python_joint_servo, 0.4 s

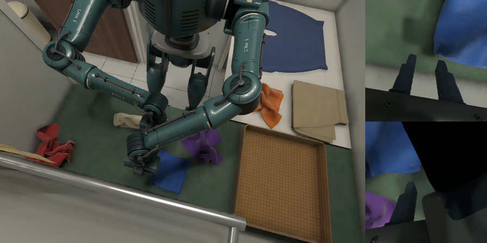R joints 77 9 -95 91 60 -81 85, 461 37 875, 28 1 -96, 2 -100 0, 30. L joints 89 8 -112 65 84 -62 -118, 586 31 873, 25 1 -97, 0 100 1, 30. Torso joints 414. Base. Camera 603 151 1530, -35 -5 -93, -26 96 5
right.servo_j([1.339, 0.157, -1.665, 1.594, 1.052, -1.416, 1.487])
right.gripper.move(0.030)
left.servo_j([1.552, 0.136, -1.952, 1.141, 1.473, -1.090, -2.061])
left.gripper.move(0.030)
torso.move(0.414)
base.move(0.000, 0.000, 0.000)

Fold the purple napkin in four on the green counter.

right.servo_j([1.344, 0.156, -1.663, 1.594, 1.065, -1.417, 1.458])
left.servo_j([1.559, 0.154, -1.947, 1.159, 1.480, -1.102, -2.051])
